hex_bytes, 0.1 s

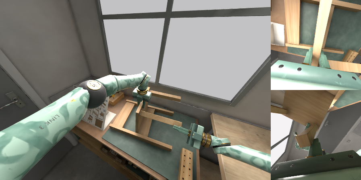R 225 468 282, -89 -1 45, -36 62 -70, 0. L 41 460 443, 0 100 0, 91 0 -42, 21. Base. Head 3 36. Camera 735, 0 59 81, 100 0 0

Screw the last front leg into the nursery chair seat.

7FF7FF80C8077F1801FD3800800800800800800FFF800800800800800
